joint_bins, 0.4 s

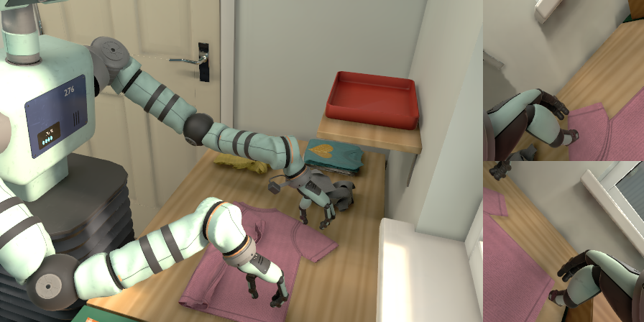R joints 52 21 -30 81 44 -93 68, 619 -109 73, -1 0 -100, 100 0 -1, 26, tips 12 20 105, 18 59 106, 4 59 105. L joints 57 18 -21 64 41 -83 52, 675 152 73, -1 0 -100, -100 0 1, 29, tips 13 -19 104, 18 -61 105, 3 -61 105. Torso joints 227. Base. Camera 728 -653 723, -25 82 -52, 95 31 2

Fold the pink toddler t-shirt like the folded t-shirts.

134 124 122 97 117 159 115 83 128 128 128 128 128 128 128 128 128 148 120 121 69 119 174 105 79 128 125 128 128 129 128 128 129 128 128 128 128 128
